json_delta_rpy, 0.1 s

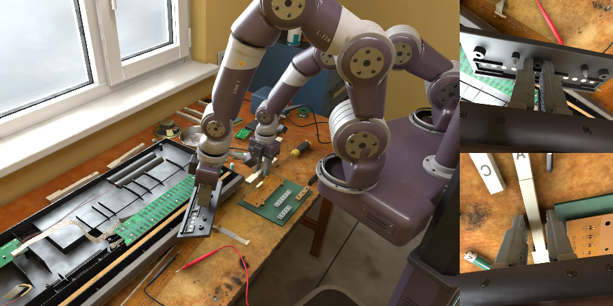R 449 50 776, -1 0 -100, -97 -26 1, 26. L 285 407 947, 10 9 -99, -69 72 0, 11. Base. Camera -272 793 1553, 63 -52 -57, -62 -79 4

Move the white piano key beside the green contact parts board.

{"right": {"position": {"x": 0.3, "y": 0.0, "z": 2.5}}, "left": {"position": {"x": 2.8, "y": -2.6, "z": -0.3}, "rotation": {"roll": 0.2, "pitch": 0.0, "yaw": -0.3}, "grip": 0.00}}
